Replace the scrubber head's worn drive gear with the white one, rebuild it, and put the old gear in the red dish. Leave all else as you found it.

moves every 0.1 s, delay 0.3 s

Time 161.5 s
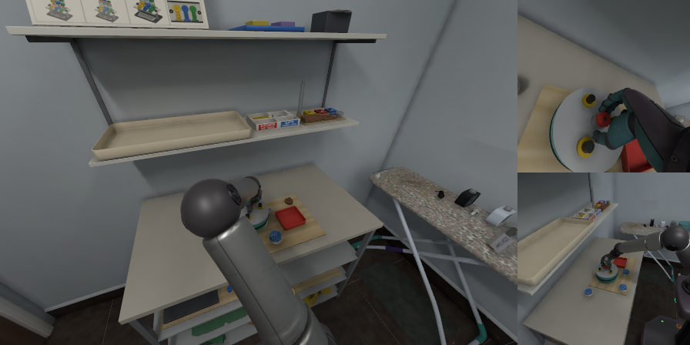C535 R488655408500600498492502600037t515521625i524573625m506573625r490540566l478539559e486552310

R501495502501429502500e558514539
R501496502501423502500e544527545
R502497501501421503500e532538549
R503498500500420502500
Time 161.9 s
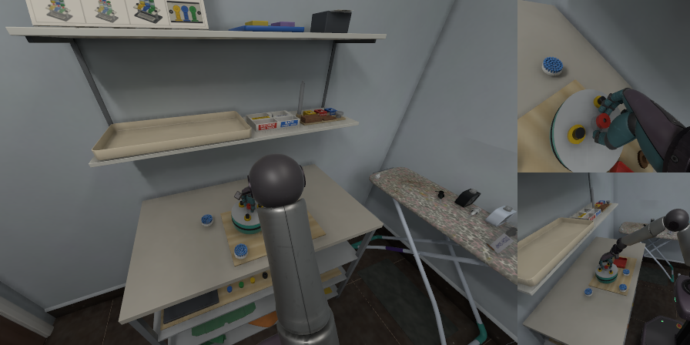C535 R487654409502600499433502574036t515521625i524573625m506573625r490540566l478539559e509550320

R504499499499420501500
R504500499499419501500
R504500499499430500500t500511500i500489500m500490501
R504500499499452500500m500489501
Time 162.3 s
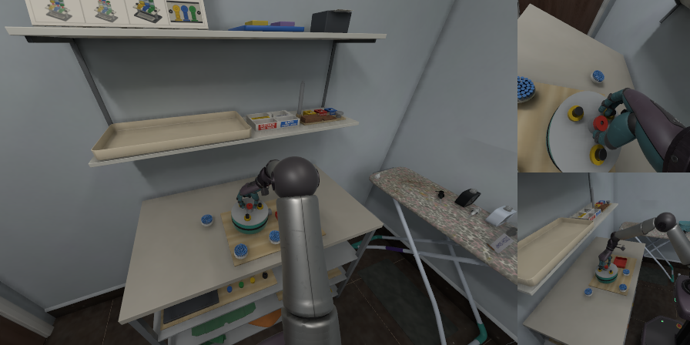C535 R486653409501600501400501495037t515521625i524573625m506573625r490540566l478539559e517562335

R503499499499485500500t500506500i500494500m500493500
R501499498499524500500t500504499i500498499e503483490
R501500498499554500500t501513496i499494498m500496497r500500498l501500499
R501499498499572500500t502522493i498490497m500492496r500500497l501500497
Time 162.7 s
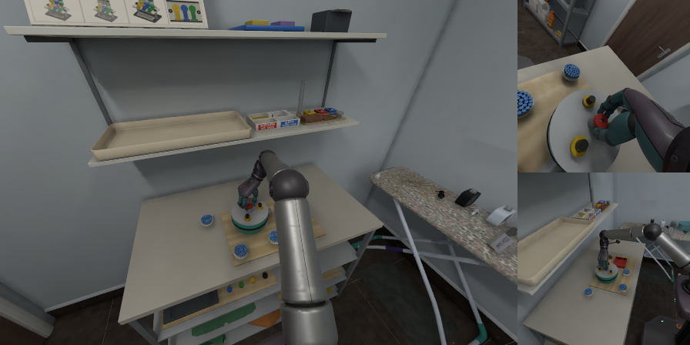C535 R487653409500600501421500439023t515526625i524565626m506565626r490540566l478539559e517576345

R501499498500578500500t503525492i498489497m500490496
R500499498500580500500r500500497l501500497e488449450
R500499498500581500500t504524492i498489497r500500497
R500499497500581500500l501501498
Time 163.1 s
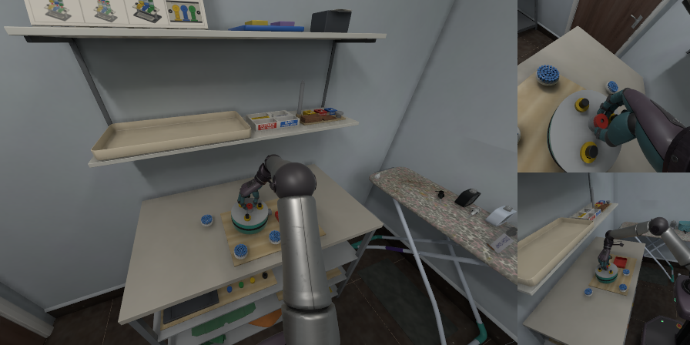C535 R487654409500600500400500500021t514528624i524564625m506564625r490540563l479539557e518562335

R501500497501577500500t506524492r500500497l500500498
R501500497501567500500
R500500498501558500500i498489496m499489495r500501497l500500498e426502467
R500500498501552500500
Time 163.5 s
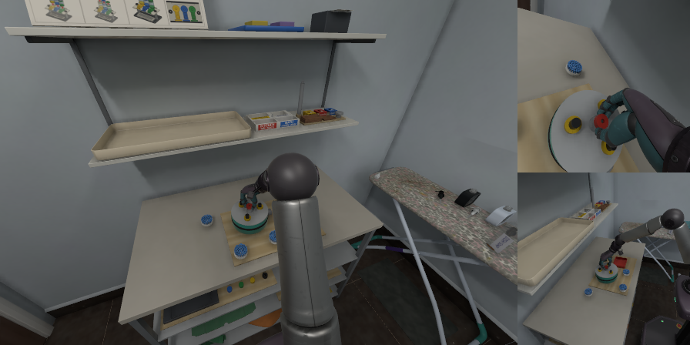C535 R487654409500600499437501578020t513529624i524563625m506565625r490540560l479539554e509549320

R499500498500551499500
R499500498500551499500i498487496m500489496r499501498l500501499
R499499499500552498500
R498498499501556498500
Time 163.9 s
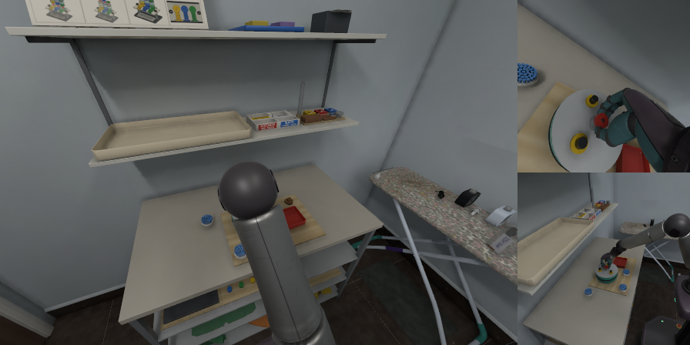C535 R488654409499600499495501600020t515529624i524565625m505565625r490541558l479539552e485552310

R498498499501561498500r500502499l500501499
R498498500501567498500e445597505
R498499500500573498500
R499499500500578498500
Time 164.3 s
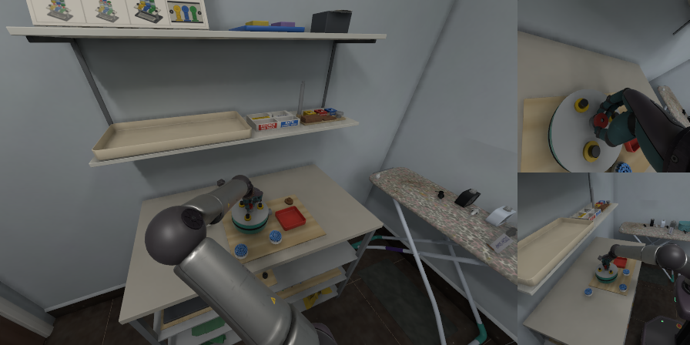C535 R488654409498600499553501585020t515529624i525564625m506564625r490542556l478541551e455575303

R499499500499580498500t505521493m500490496
R500499499499567498500t503510497i499494498m500495498
R500499499499544498500t501500500i500501500m500499500e523520541
R500499499499507499500t501498500i500503500m500502500
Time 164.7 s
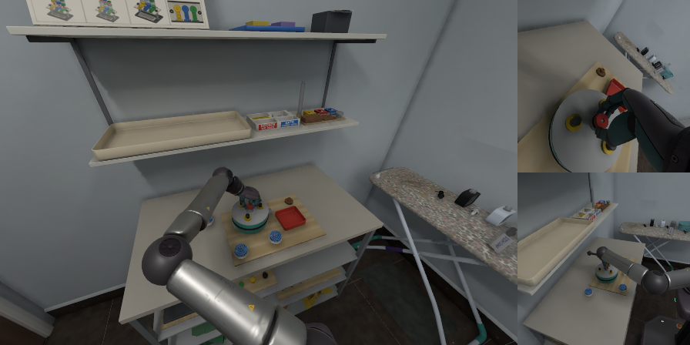C535 R488654409499600500598501518020t514529624i524564625m505565625r490543556l478541551e450598313

R500499499500469500500t501496500i500504500m500504500
R500499498500441500500t501492500i500508500m500508500r500498502l500499501e474477449
R501499497500426500500t501493500i499506500m501508500r500499504l500499503
R502499497500423499500t501496500m501503500r500498507l501498507e494447451
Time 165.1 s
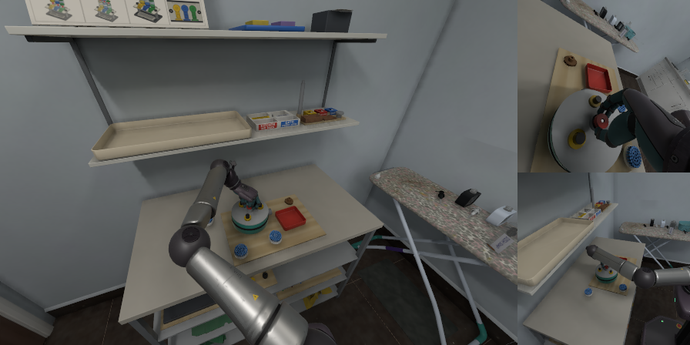C535 R487654409500600500600500494026t514527624i525567625m505568625r490543556l478541551e453601319

R502499498501426499500
R502500498501431499500r500500504
R502500498501437499500r500500502l500500502
R502500498501441499500r500500502l500500502
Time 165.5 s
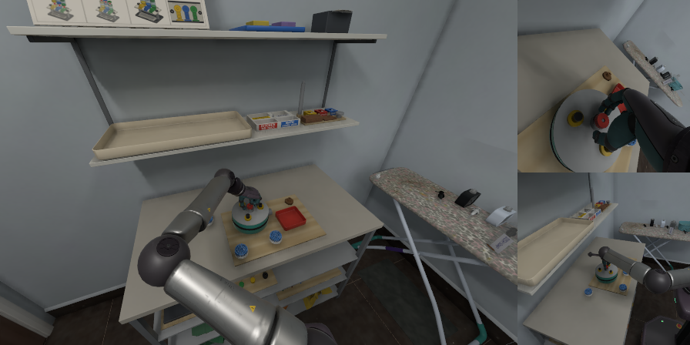C535 R487654409498600499573502568038t515520624i524573625m506574625r490541562l479539557e450586304

R501499498502445499500
R500497499502447500500r500499501
R499495500502449500500r500499501
R499493501502449501500e590477528
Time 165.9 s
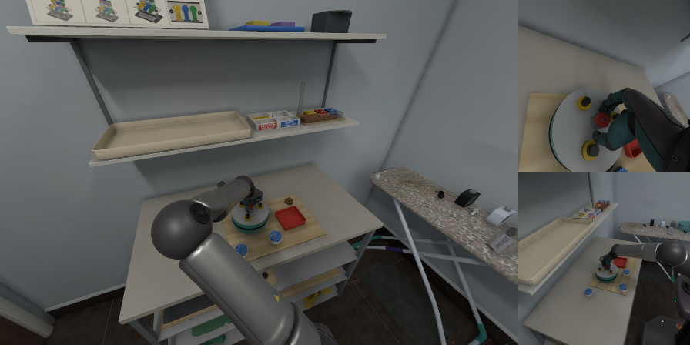C535 R488655409500600498514502599038t515520624i524573625m506573625r490541565l478539559e472559307

R500493501502443501500t500501500e578492530
R500494501501434502500e565506535
R501496501501427502500
R501497502500422502500
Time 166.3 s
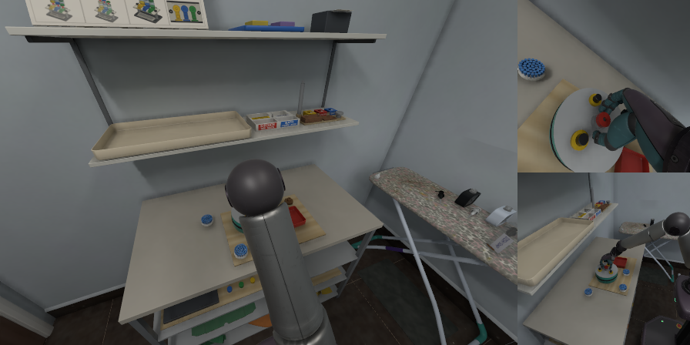C535 R487655408502600499458502591038t515520624i524573625m506573625r490540566l478539559e502548316

R502498501500420502500
R503499500499419502500
R503500499499419501500e506560552
R504500499499421501500t500503500i500497500m500496500
